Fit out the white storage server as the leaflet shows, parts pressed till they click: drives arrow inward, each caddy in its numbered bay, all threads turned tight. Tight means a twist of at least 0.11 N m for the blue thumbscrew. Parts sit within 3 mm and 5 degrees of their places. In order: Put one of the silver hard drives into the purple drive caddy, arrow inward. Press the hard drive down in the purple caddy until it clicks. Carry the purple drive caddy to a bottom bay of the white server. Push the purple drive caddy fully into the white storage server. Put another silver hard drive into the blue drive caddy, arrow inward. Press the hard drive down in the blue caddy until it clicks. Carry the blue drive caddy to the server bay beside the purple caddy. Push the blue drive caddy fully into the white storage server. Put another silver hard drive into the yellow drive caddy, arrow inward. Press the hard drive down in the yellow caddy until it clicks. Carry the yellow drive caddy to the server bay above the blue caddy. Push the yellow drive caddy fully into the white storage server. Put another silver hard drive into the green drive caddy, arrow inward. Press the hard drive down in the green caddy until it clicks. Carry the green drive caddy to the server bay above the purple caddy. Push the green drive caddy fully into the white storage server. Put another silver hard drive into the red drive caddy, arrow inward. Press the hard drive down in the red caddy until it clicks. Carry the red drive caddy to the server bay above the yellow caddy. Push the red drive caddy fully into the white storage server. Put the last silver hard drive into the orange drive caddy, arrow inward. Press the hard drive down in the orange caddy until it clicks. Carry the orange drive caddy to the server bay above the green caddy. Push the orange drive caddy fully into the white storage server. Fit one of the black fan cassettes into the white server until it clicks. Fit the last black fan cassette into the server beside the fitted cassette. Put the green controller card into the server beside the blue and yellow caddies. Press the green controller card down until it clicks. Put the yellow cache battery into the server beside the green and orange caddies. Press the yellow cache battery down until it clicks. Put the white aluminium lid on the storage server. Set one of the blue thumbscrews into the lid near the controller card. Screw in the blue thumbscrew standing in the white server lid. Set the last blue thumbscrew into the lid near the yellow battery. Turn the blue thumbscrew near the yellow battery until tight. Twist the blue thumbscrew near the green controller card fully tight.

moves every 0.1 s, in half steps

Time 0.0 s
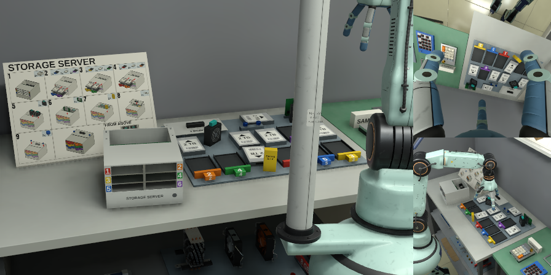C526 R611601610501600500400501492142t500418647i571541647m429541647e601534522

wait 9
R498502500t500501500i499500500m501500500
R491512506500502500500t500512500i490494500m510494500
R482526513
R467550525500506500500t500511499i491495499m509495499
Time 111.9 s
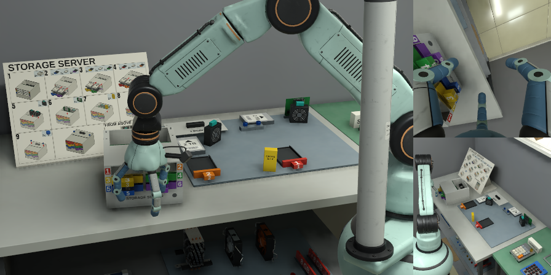C526 R468674521498600503444501417096t500444646i548528646m452528647e542562523

R498500500 B505496508
B504497506
B502498504
B501499502
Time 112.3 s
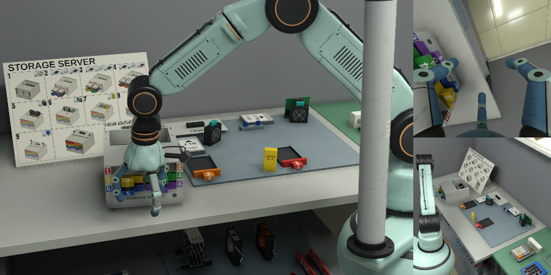C526 R468674520498600503446501416096t500444646i548528646m452528647e542562524

hold
hold
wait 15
R500498502t500501500i499499500m501500500
R505488511500506500500t500502500i496498500m503498500
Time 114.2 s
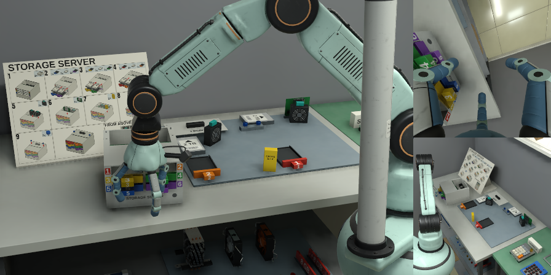C526 R468674520498600503446501416096t500444646i548528646m452528647e542562524

R512474526500514500500t500508500i489494500m510494500
R524454550498524500500t500503500i496498500m504498500
R536442572498536500500t500509500i489494499m511494499
R545438590500544500500t500498500i504502500m496502500
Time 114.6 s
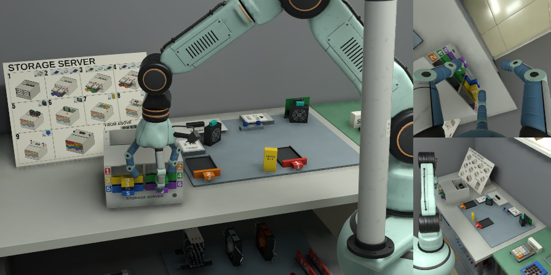C526 R474663533498600502429500430077t500452646i539523646m461523646e549555529

R549448599500548500500
R550470605498552500500
R553488608498556499500m497502500
R553498608500556498500i502501500
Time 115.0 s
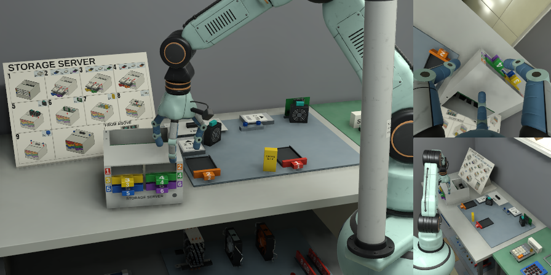C526 R486657556498600501407499464089t500447646i545526646m454526647e559549537

R554500612500556498500
R554502610500554500500
R553504608500554500500
R552510611500556500500
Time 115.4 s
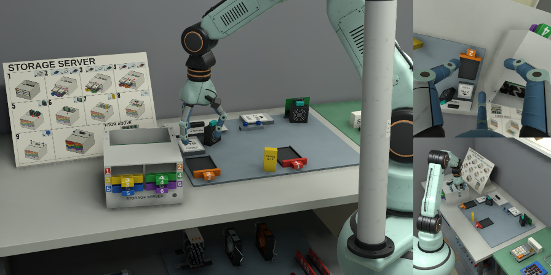C526 R498658580498600501400498505089t500447646i546526646m454526647e565548546

R551516609500554498500
R551520609500554498500
R551520609500554500500
R554520610502556500500
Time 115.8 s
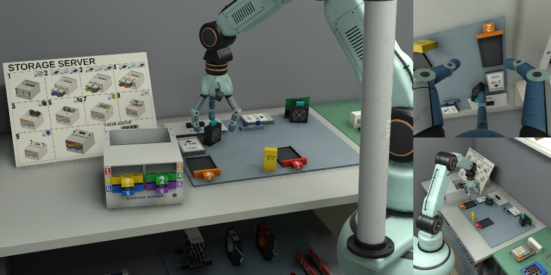C526 R509662605499600500411499545089t500447646i546526646m454526647e567551556

R551518609502554500500
R552520611500554500500
R554520610500554500500
R554520610500554498500
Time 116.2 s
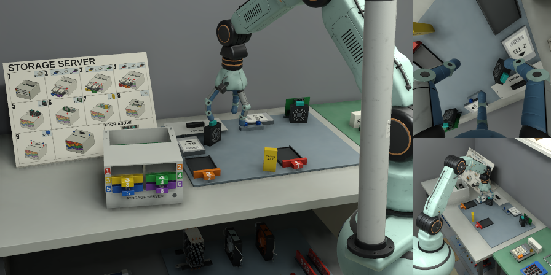C526 R520666626499600500433499574089t500447646i546526646m454526647e569558568

R551520607501554498500
R550534603502552500500
R549548601502550500500
R544554594500546500500
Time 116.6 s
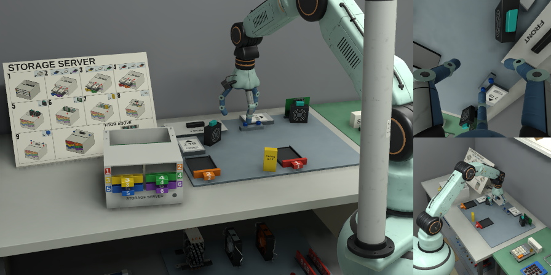C526 R532674651500600500471500596089t500447646i546526646m454526647e571569582

R540554589500544500500
R530542565502532500500
R520526540502520500500
R508512517
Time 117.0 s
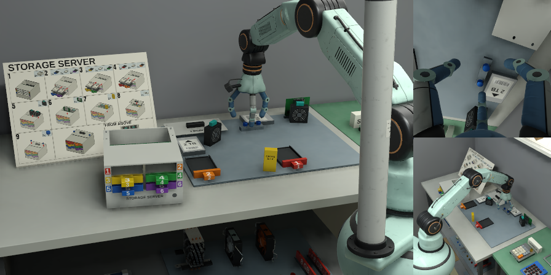C526 R539682664500600499493501600089t500447646i546526646m454526647e572582592

hold
hold
hold
hold
